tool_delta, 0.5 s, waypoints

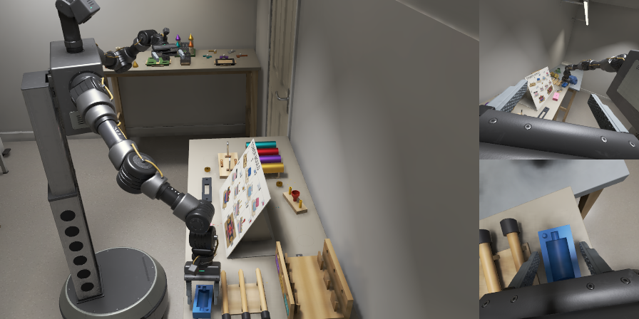R -113 1077 889, -1 91 -42, -100 0 2, 73. L -318 610 1882, 38 7 -92, -92 -1 -38, 110. Base. Camera 1968, 0 53 85, 100 0 0

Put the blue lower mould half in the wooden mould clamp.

R500499500500500500460 L500500500 B500500500
